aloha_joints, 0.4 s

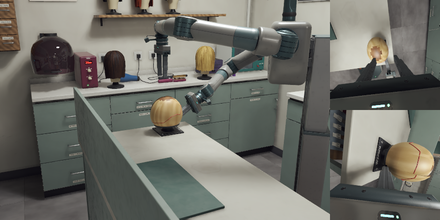R joints 57 36 -97 104 1 -27 -24, 629 9 60, 55 66 -50, 32 39 86, 0. L joints 101 17 -98 75 -79 88 100, 696 60 319, 0 0 -100, 67 -74 0, 66. Torso joints 845. Base. Camera 94 1742 635, 32 -91 -28, -94 -33 -1
[1.761, 0.289, -1.707, 1.316, -1.376, 1.534, 1.747, 0.52, 0.994, 0.620, -1.685, 1.824, 0.009, -0.472, -0.423, 0.00, 0.845, 0.000, 0.000, 0.000]

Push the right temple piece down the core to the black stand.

[1.761, 0.288, -1.707, 1.316, -1.376, 1.534, 1.748, 0.52, 0.972, 0.655, -1.676, 1.866, -0.013, -0.478, -0.423, 0.00, 0.845, 0.000, 0.000, 0.000]
